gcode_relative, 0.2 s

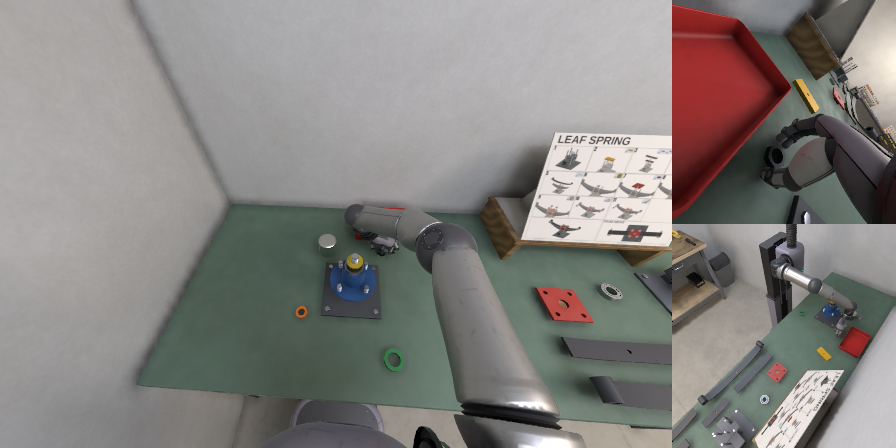R 577 -117 14, 0 -1 -100, 2 -100 1, 38, tips 12 14 104, 20 64 105, 5 65 105, -9 35 52. Base. Head 4 49. Camera 130 5 646, 66 5 -75, 7 -100 0

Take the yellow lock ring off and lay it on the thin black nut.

G91 G1 X0.0 Y0.0 Z0.0 A0.0 B0.0 C0.0 S38.7
M100 (ring) -0.4 -0.2 1.0
